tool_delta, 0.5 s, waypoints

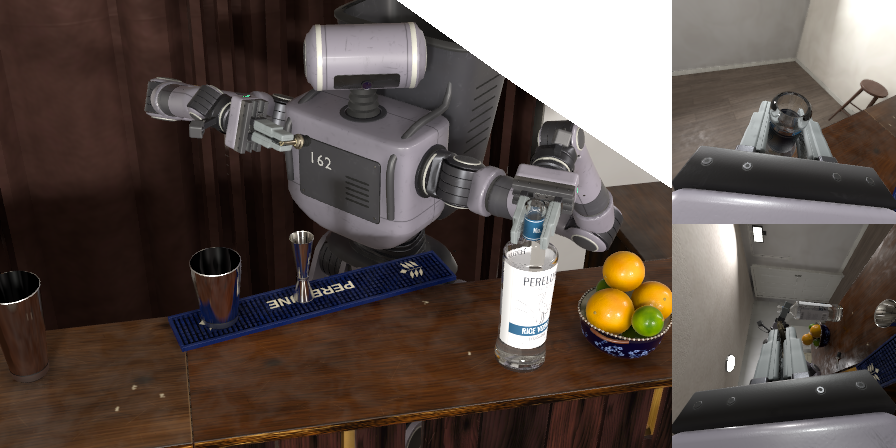R -101 763 1501, 71 1 -71, -20 96 -19, 8. L 289 790 1233, -36 34 -87, -92 1 38, 34. Camera 1061, 0 53 85, 100 1 0

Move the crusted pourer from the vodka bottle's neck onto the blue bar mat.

R516534466502497532492 L489468516514499495490
